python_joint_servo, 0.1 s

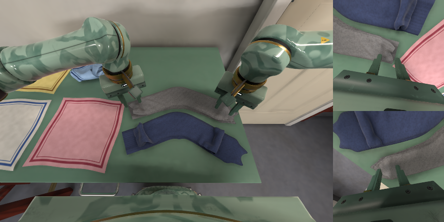R joints 120 50 -110 129 -116 92 -98, 432 -196 824, 0 0 -100, 54 84 1, 39. L joints 93 35 -77 118 125 -123 147, 458 119 827, -1 -1 -100, -39 92 -1, 37. Torso joints 175. Base. Head 0 60. Camera 210 0 1189, 50 0 -87, 0 -100 0
right.servo_j([2.103, 0.880, -1.913, 2.250, -2.030, 1.612, -1.710])
right.gripper.move(0.039)
left.servo_j([1.616, 0.615, -1.344, 2.067, 2.180, -2.140, 2.564])
left.gripper.move(0.037)
torso.move(0.175)
base.move(0.000, 0.000, 0.000)
head.move(0.001, 1.047)

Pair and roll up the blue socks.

right.servo_j([2.148, 0.896, -1.903, 2.259, -2.001, 1.651, -1.740])
right.gripper.move(0.044)
left.servo_j([1.653, 0.636, -1.330, 2.077, 2.241, -2.162, 2.574])
left.gripper.move(0.043)
